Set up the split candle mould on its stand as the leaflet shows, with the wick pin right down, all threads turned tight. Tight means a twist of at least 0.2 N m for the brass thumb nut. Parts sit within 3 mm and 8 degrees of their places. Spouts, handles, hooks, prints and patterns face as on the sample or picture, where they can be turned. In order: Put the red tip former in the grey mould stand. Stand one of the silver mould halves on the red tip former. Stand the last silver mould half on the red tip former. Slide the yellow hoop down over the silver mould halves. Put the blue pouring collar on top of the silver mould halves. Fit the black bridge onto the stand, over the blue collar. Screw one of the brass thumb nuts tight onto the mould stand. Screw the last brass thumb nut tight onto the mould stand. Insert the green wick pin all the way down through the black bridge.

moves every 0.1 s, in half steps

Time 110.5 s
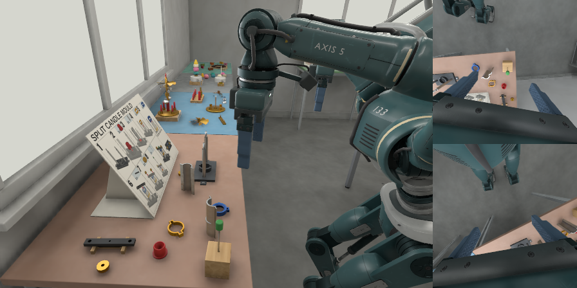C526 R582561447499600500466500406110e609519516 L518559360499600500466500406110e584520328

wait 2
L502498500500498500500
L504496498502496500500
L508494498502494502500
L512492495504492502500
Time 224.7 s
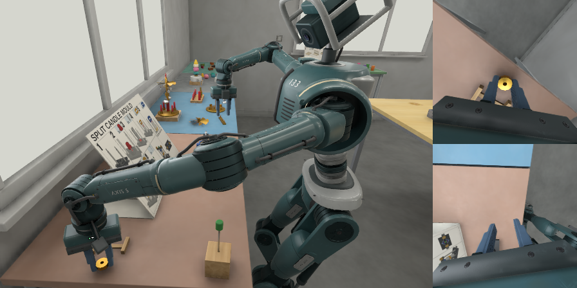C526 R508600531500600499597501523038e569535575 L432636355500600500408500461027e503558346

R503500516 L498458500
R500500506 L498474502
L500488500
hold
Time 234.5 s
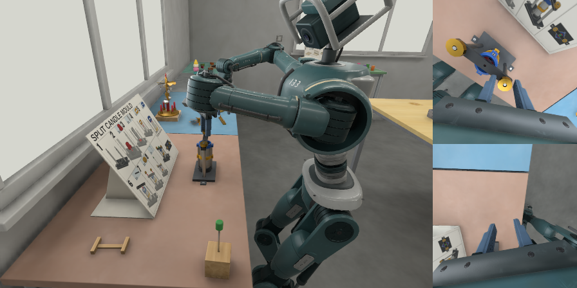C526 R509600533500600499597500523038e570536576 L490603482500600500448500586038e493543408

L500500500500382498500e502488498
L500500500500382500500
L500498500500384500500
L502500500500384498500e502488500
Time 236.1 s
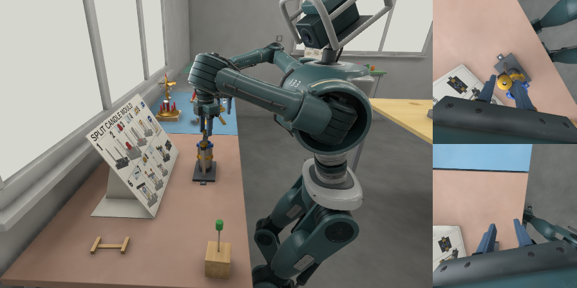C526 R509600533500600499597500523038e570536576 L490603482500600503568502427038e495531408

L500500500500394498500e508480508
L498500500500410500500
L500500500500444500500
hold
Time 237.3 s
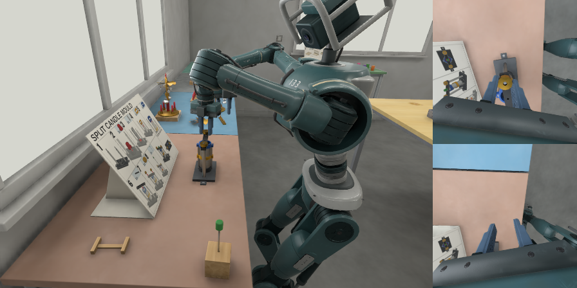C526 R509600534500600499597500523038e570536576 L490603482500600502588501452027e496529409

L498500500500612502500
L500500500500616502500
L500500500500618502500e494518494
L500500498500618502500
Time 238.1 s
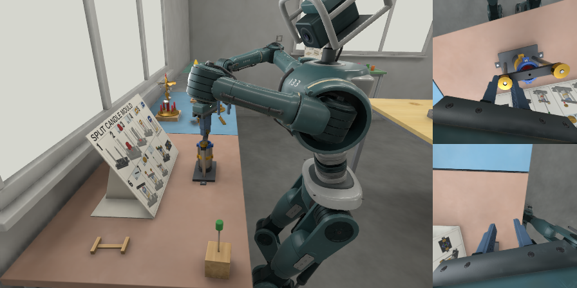C526 R509600534500600499597500523038e570535576 L490603483501600501444501417027e494537408

L502500496502618500500
L500500496502618500500e498508494
L500500494502616500500
L500500494502616500500
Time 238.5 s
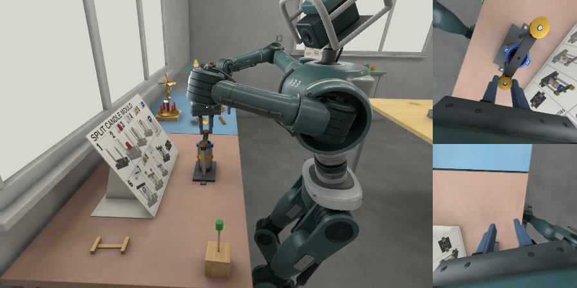C526 R509600534500600499597500523038e570536576 L490603483501600501401501486027e493539408

L500500494500616500500
L498500494500618500500e498508496
L498500494500618502500
L498500494500616502500
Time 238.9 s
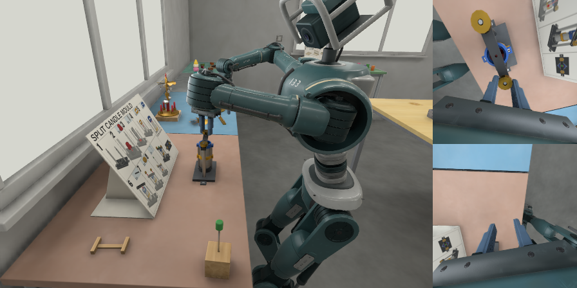C526 R509600534500600499597500523038e570535576 L490603483501600501424500564027e493542408

L496500494500616502500e498508498
L496500494500616502500
L496500494500618502500
L494500496500618504500e500502494
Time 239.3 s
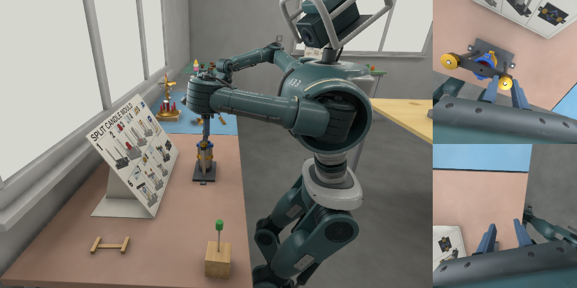C526 R509600534500600499597500523038e570535576 L491603483501600500496500600027e492544408

L494500496502618504500
L494500496502616502500
L494500498502616502500e498504492
L494500498502616502500
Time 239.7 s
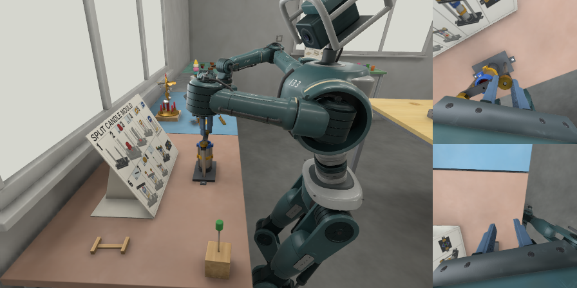C526 R509599534500600499597500523038e570536576 L490604482500600500572500570027e492545407

L496500498504616502500
L496500500504610502500e498506494
L496500500502572500500
hold
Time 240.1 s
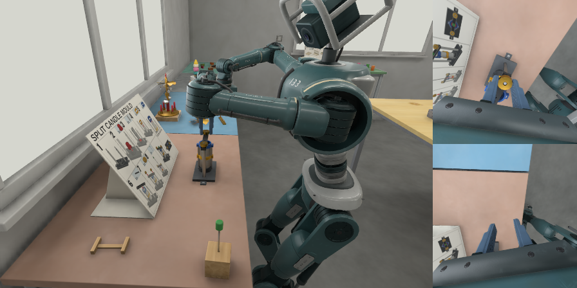C526 R509600533500600499597500523038e570536576 L490604482499600501599501515027e492546407

L498500500502504500500
hold
hold
L498500500502500500511
hold
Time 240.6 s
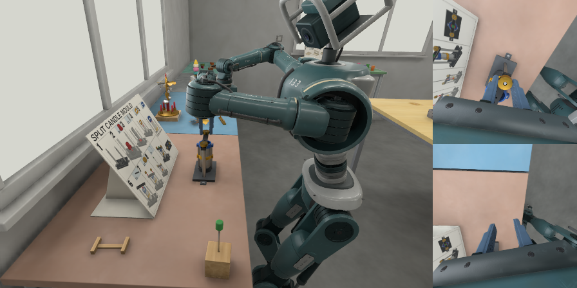C526 R509600533500600499597500523038e570535576 L490604482499600501599501514033e492546406

hold
hold
L500500500500492500500
L500500500500452500500
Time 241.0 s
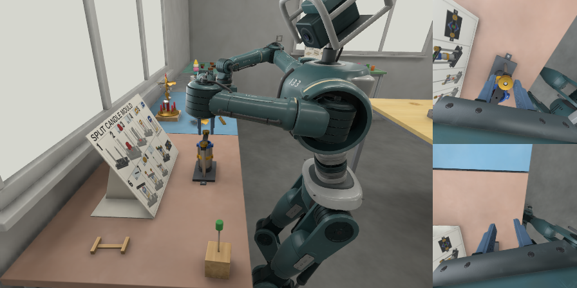C526 R509600533500600499597500523038e570535576 L490604482499600502599500516038e492546406

L500500500500410500500e502490502
L500500500500388498500
L500498500500384498500
L500498500500384498500
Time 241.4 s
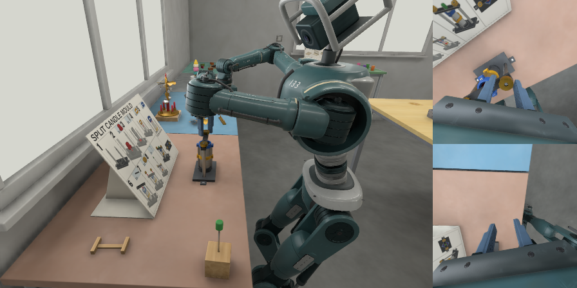C526 R509600533500600499597500523038e570536576 L490603482499600501564499577038e492545406

L500500500500382500500e500492504
L500502500500382500500
L502502500500382498500e502486502
L502502500500384498500
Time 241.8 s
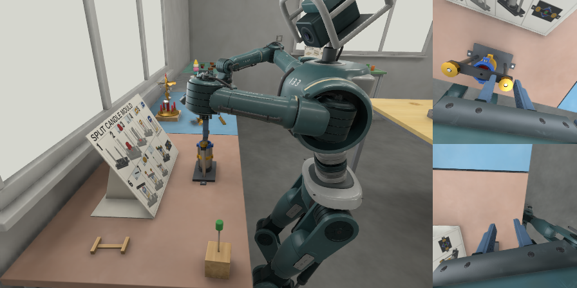C526 R509600533500600499597500523038e570535576 L490604482500600501486499599038e492544407

L500498500498384498500
L500498500500382498500
L500500500500382500500e502488500
L500500500500384500500
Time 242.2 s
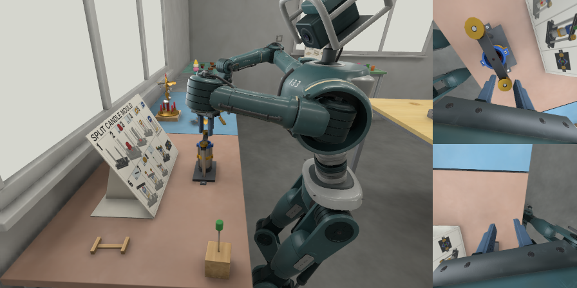C526 R509600533500600499597500523038e570536576 L490603482500600501417500556038e493542407

L502500500500384498500
L500500500500382498500e502488500
L500500500500382498500
L500500502500384498500
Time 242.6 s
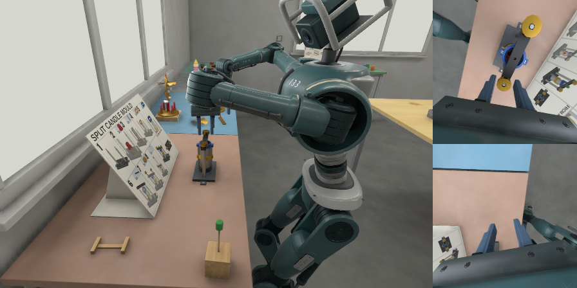C526 R509600533500600499597500523038e570536576 L490603482501600501403501476038e493540407

L500500500500384498500e502486500
L498500500500382500500
L500500500500382500500
L502502500500384498500e504484502
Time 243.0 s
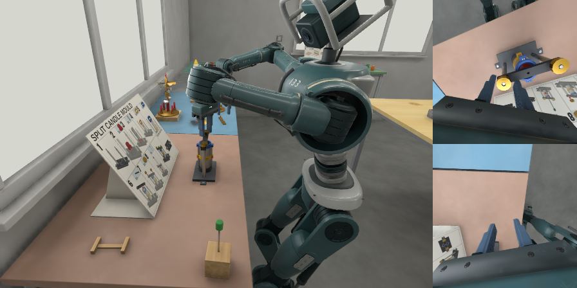C526 R509600533500600499597500523038e570535576 L490604482500600502452502412038e493537407

L500500500500382498500
L500498500500382498500
L500498500500384498500e506480504
L500500500500384498500
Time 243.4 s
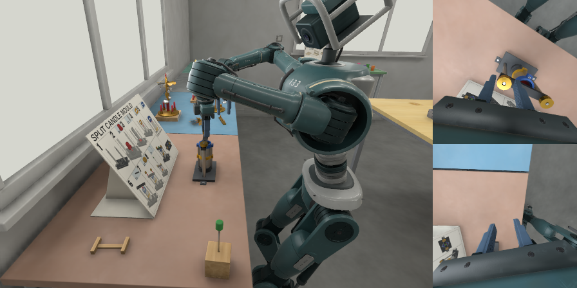C526 R509600533500600499597500523038e570536576 L490603482501600503533502406038e494533408

L500500500500384500500
L498500500500392500500e506482506
L498500500500408500500
L500500500500444500500
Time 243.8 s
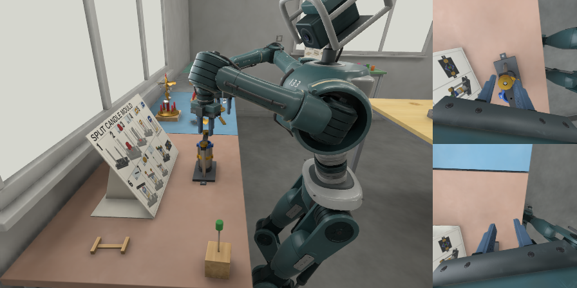C526 R509600533500600499597500523038e570536576 L490603482499600503589502454038e496530409

L502500500500478500500
L500500500
L500500500500500500481
hold
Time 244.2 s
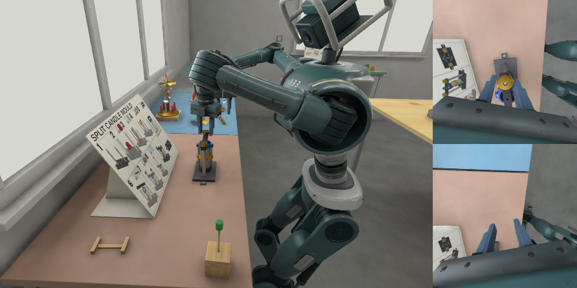C526 R509600533500600499597500523038e570536576 L490603482499600502593502463032e496529409

hold
hold
L500500500500508500500
L500500500500546500500e498504498
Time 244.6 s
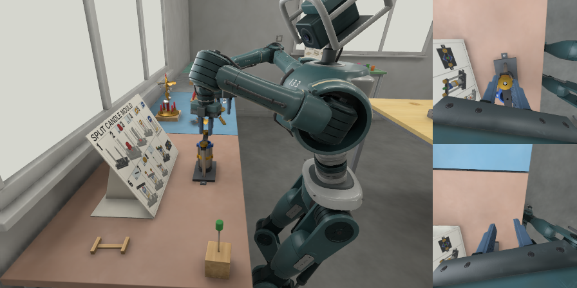C526 R509600533500600499597500523038e570536576 L490603482499600502592502462028e496529409

L500500500500588500500
L500500500500610500500
L500500500500614500500e494520496
L502500500500616502500
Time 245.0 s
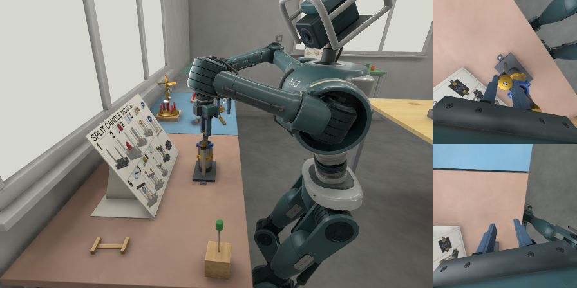C526 R509600534500600499597500523038e570536576 L490604483500600502546502411028e495533408

L502500498500616502500
L502500498500616502500e496514496
L502500496500616502500
L502500496502616502500
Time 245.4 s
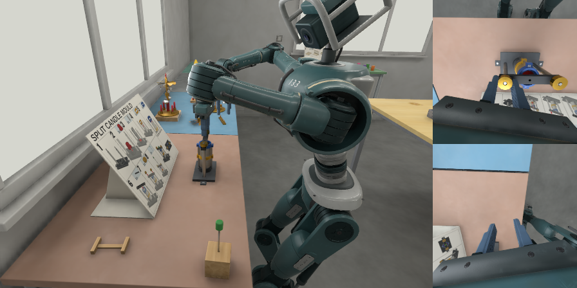C526 R509600534500600499597500523038e570536576 L490604483501600502466502406028e494537408

L502500496500616500500e496516496
L502500494500616500500
L502500494500614500500e498508496
L500500492500614500500
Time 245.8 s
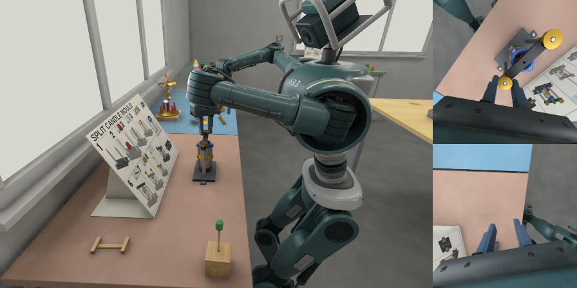C526 R509600534500600499597500523038e570536576 L490604483501600501408501461028e493540408

L500500492500616502500
L500500492500616502500e498508494
L498500492500614502500e498506498
L498500492500614502500e498508498
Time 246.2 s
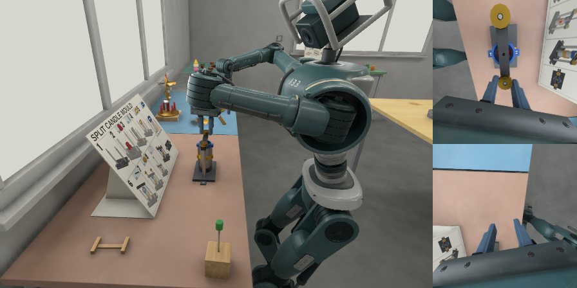C526 R509600534500600499597500523038e570536576 L490604483501600501409501541028e493542408

L496500492500614502500e498508496
L496500492500616504500e498508496
L496500492502616504500e498504492
L494500494502614504500e498506492
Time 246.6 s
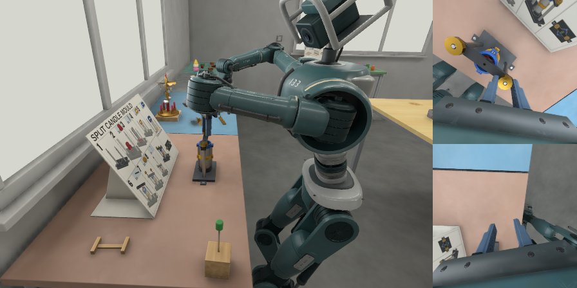C526 R509600534500600499597500523038e570536576 L491604483501600500468500595028e493544408

L494500494502614504500
L494500494502614504500e497504490
L494500496504614502500
L494500496504616502500
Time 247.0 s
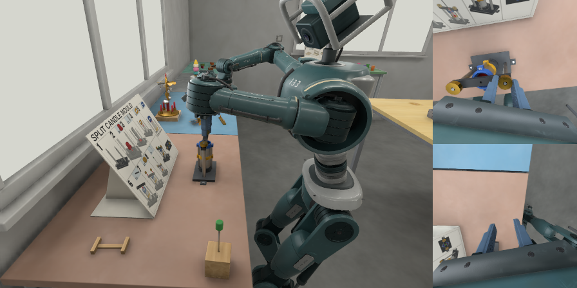C526 R509600534500600499597500523038e570536576 L491604482500600500547500588028e492545407

L494500498504616502500e497506490
L494500498502614502500
L496500498502606500500
L496500500502570500500
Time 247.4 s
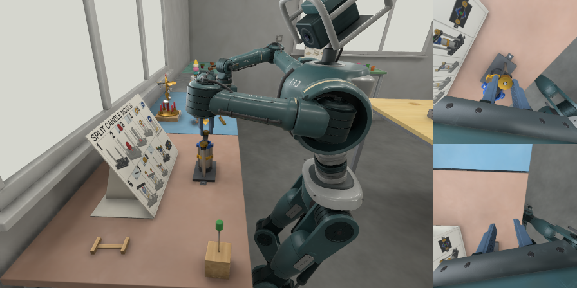C526 R509600533500600499597500523038e570536576 L490604482499600501596501527028e492547407

L496500500502528500500
hold
hold
L498500500502498500510
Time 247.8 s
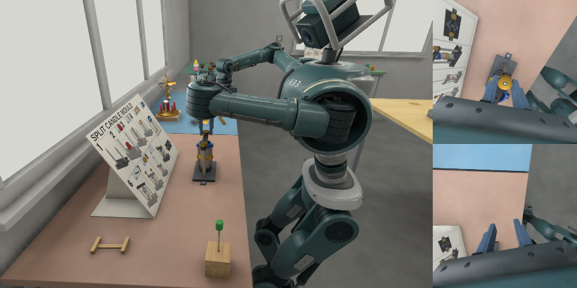C526 R509600533500600499597500523038e570536576 L490604482499600501599501514028e492547407

hold
hold
hold
L500500500500492500500
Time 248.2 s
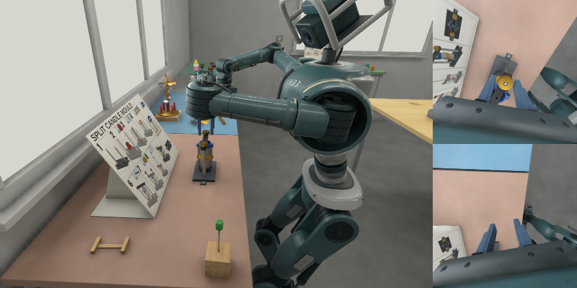C526 R509600533500600499597500523038e570536576 L490604482499600502599501515038e492547406

L500500500500454500500e500494502
L500500500500412500500
L500500500500388498500e502486500
L500502500500384498500
